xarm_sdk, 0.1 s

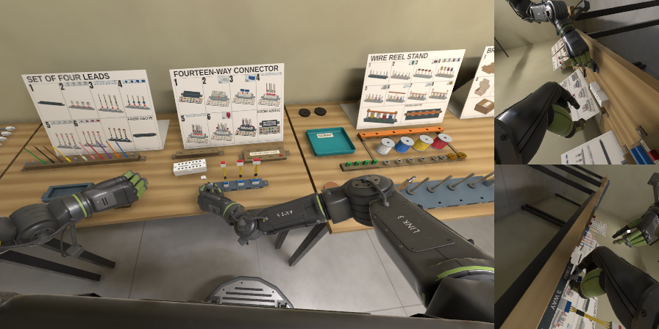R 440 148 829, 93 19 -30, -20 98 0, 1, tips 14 36 124, 16 58 125, 7 45 62, -10 43 56, -22 42 51. L 389 345 929, 87 8 -49, -11 99 -4, 12, tips 15 -28 124, 16 -66 126, 6 -43 74, -10 -41 66, -21 -39 60. Base. Head 3 53. Camera 94 6 1421, 61 3 -79, 5 -100 0
right.set_servo_cartesian([439.6, 147.8, 829.0, -179.3, 72.5, -167.7])
right.set_gripper_position(6)
right.move_thumb(14.0, 35.7, 123.9)
right.move_index(15.9, 57.7, 124.9)
right.move_middle(6.9, 45.2, 62.4)
right.move_ring(-10.4, 43.2, 55.6)
right.move_little(-22.0, 41.9, 50.9)
left.set_servo_cartesian([389.4, 345.2, 929.0, -175.8, 60.7, -170.0])
left.set_gripper_position(104)
left.move_thumb(14.7, -27.8, 124.1)
left.move_index(15.5, -66.1, 125.7)
left.move_middle(6.1, -43.2, 73.7)
left.move_ring(-9.5, -40.7, 66.3)
left.move_little(-20.9, -38.7, 59.9)
base.move(0.0, 0.0, 0.0)
head.move(3.0, 52.7)

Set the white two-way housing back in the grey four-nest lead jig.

right.set_servo_cartesian([442.2, 147.7, 827.1, -179.0, 72.2, -167.6])
right.set_gripper_position(0)
right.move_thumb(17.4, 49.4, 119.6)
right.move_index(18.5, 43.1, 119.0)
right.move_middle(6.9, 45.3, 62.5)
right.move_ring(-10.6, 43.5, 55.3)
right.move_little(-21.6, 41.9, 51.1)
left.set_servo_cartesian([389.9, 345.3, 928.8, -175.9, 60.6, -170.0])
left.set_gripper_position(102)
left.move_thumb(14.6, -27.9, 124.1)
left.move_index(14.6, -66.5, 125.7)
left.move_middle(6.1, -42.9, 73.6)
left.move_ring(-9.6, -40.8, 65.8)
left.move_little(-20.6, -38.6, 60.0)
base.move(0.2, 0.0, 0.0)
